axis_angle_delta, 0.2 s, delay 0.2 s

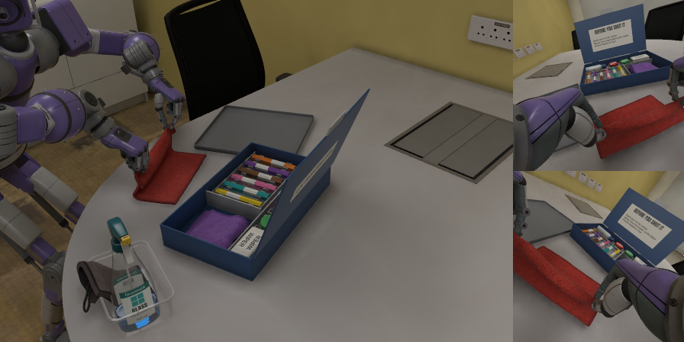R 440 -41 86, -2 7 -100, 99 13 -1, 0, tips 15 40 124, 17 56 125, 6 45 63, -10 43 56. L 429 162 108, 0 -33 -94, -100 -3 1, 0, tips 16 -39 124, 16 -55 125, 7 -45 63, -10 -43 56. Base. Camera 1138 -1020 847, -29 78 -56, 95 32 -4

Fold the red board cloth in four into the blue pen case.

right position: -0.4 0.0 -0.2; rotation: -0.18 0.98 -0.03 1.9; gripper: 0.0; thumb: 0.3 1.7 -0.6; index: 0.2 -1.7 -0.7; middle: 0.0 0.0 0.1; ring: 0.0 0.0 0.0
left position: -0.4 -0.1 -0.2; rotation: 0.03 0.95 -0.30 1.7; thumb: 0.1 -1.7 -0.7; index: 0.3 1.6 -0.7; middle: 0.0 0.0 0.0; ring: 0.0 0.0 0.0
base: 0.0 0.0 0.0
